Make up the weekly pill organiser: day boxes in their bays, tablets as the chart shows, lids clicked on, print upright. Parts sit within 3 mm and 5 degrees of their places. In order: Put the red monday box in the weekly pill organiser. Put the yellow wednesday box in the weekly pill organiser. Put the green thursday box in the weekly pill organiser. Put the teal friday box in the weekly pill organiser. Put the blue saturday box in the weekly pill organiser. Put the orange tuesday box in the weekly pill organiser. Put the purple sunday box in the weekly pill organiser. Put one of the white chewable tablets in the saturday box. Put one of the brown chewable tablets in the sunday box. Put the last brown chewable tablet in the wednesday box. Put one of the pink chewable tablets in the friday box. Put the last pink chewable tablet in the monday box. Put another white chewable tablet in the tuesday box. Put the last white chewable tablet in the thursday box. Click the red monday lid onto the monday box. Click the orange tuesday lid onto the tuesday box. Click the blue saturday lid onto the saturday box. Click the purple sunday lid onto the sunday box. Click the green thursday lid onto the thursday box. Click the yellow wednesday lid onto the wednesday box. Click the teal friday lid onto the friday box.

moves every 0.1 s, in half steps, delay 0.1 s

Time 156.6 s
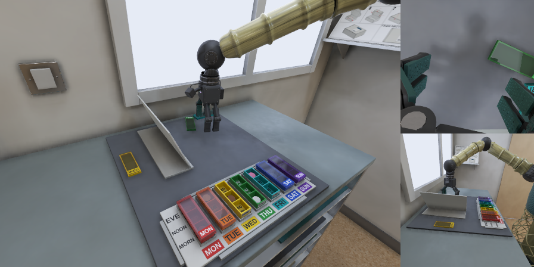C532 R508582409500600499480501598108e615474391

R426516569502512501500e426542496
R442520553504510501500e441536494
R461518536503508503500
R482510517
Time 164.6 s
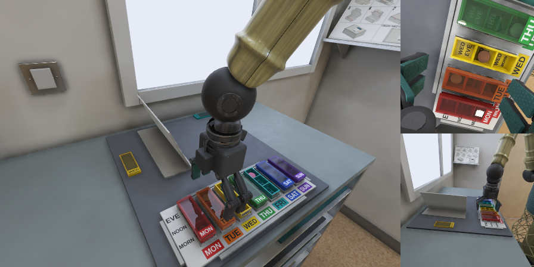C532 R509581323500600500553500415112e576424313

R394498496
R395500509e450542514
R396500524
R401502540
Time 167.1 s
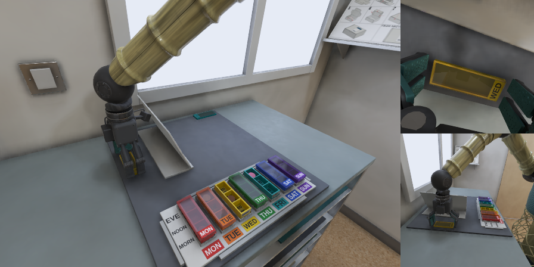C532 R454591359500600500553500415112e548463334

R502500501
hold
R500500500
R500498500500500500481
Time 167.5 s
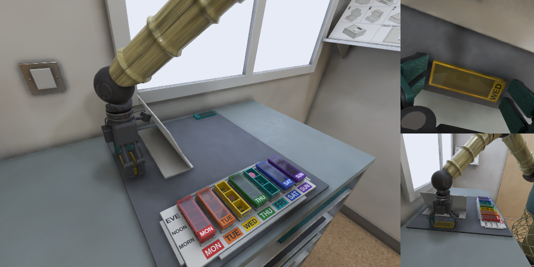C532 R455591359500600500553500415112e548463334

hold
R500500500
R501502498
hold
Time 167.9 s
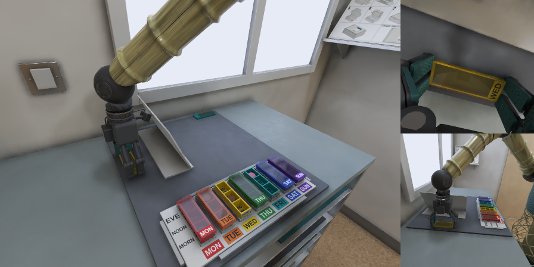C532 R455591359500600500553500415101e548463334

hold
R503484490
R512468476
R527460448e521448473
R542466421e526438462
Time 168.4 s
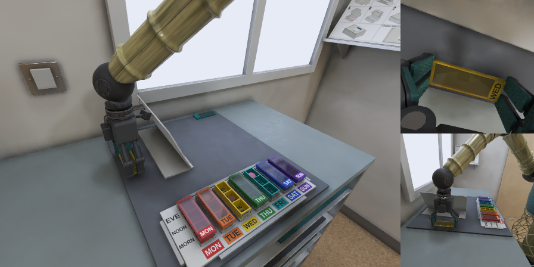C532 R456587356500600500553500415101e551456331

R553476410e527436454
R560482408e528438452
R567486414e531440455
R575488421e534444458
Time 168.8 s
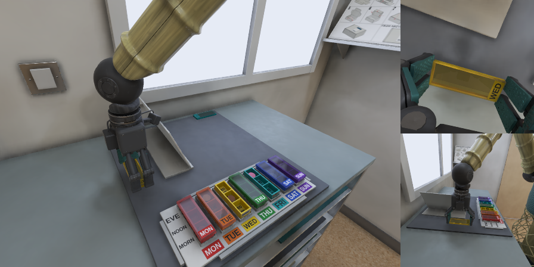C532 R468582336499600501553501415101e557442320

R585490430e539446462
R592492441e543448469
R600494456e547450477
R605496472e550454486
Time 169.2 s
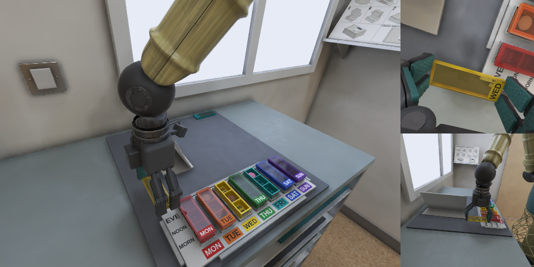C532 R487580322499600500553501415101e567430312

R605498491e552460500
R609500507e556464509
R608504523e555470519
R598506535e549478524
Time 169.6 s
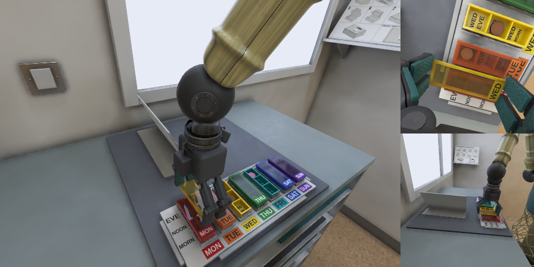C532 R510580320499600500553500415101e579422313

R572512531e531490522
R543516522e510500514
R520514510e498502506
Re498502499
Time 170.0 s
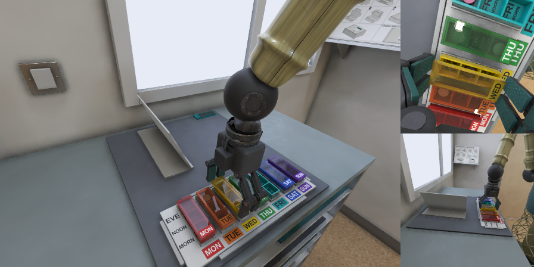C532 R524583326500600499553500415101e583421317

hold
R500498500
hold
hold
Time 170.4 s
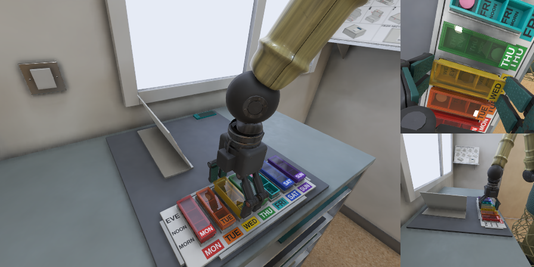C532 R524583326500600500553500415101e583421316

R500502500
R500504500
R500506500500502500500
R500508500
R500510500
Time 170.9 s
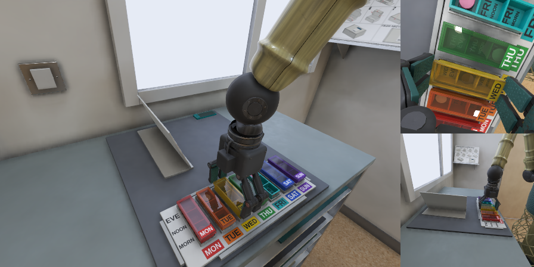C532 R524584326500600500552500415101e582422316

R500510500
R500512500
R500514500
R500518500
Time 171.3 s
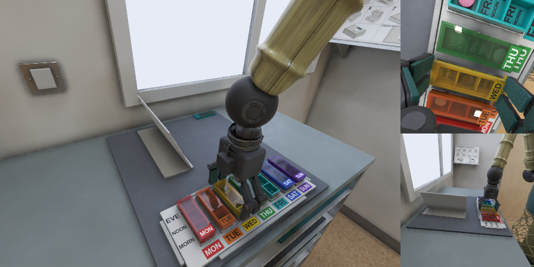C532 R524585326500600500552500415101e581422316

R500522500
R499502502
hold
hold
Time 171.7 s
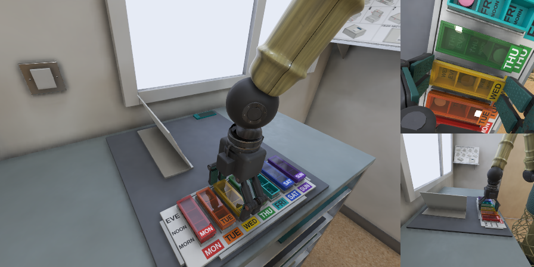C532 R524585326500600499552500415101e581422316

hold
hold
hold
R500500500
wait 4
R500500500500500500511
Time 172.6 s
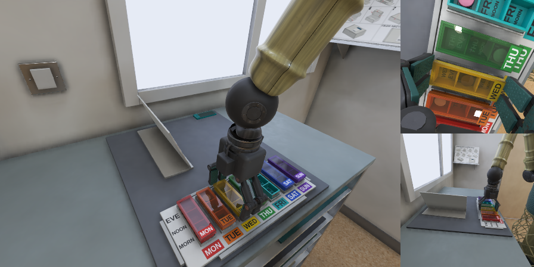C532 R524585326500600500552500415101e581422316

hold
hold
hold
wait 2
R499490516500494500500
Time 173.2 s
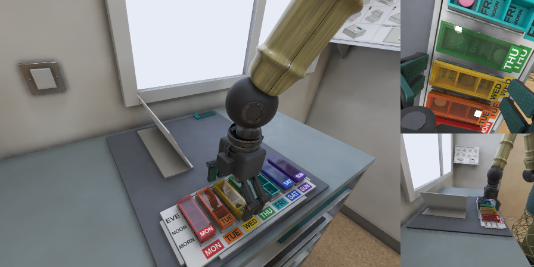C532 R524585326500600500552500415112e581422316

R497482537501486498500
R494482567501474498500
R490488593500464500500
R487492607503460499500e537524589
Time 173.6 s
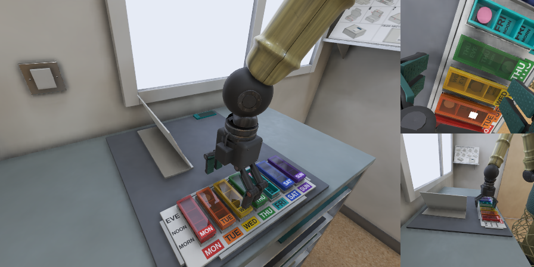C532 R523582337500600500565500424112e587424328

R489494608505458497500
R488494605505458497500
R487496607507458498500
R489498610507458498500e521534565
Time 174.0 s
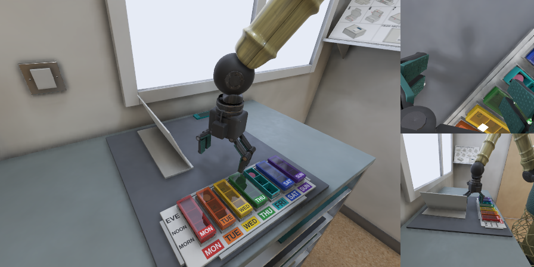C532 R521581360502600502585500448112e594430345

R487498607507458498500e524536564
R487500607507458498500e523538560
R488500605509460499500e522540557
R487500607509458499500
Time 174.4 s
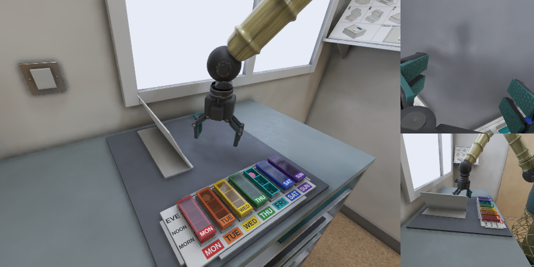C532 R519581384502600507597500477112e600439360

R485500608508458500500
R487502607508458500500
R488502605508458500500e525548554
R486504605508458502500e529554555
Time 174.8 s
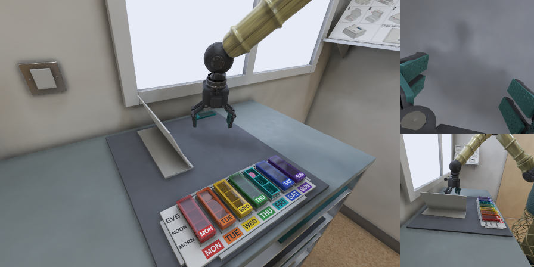C532 R517581408500599512600499510112e605450372

R486506605508460502500e526556552
R487508607506460502500e524564551
R485510600503460503500
R490514579501468503500
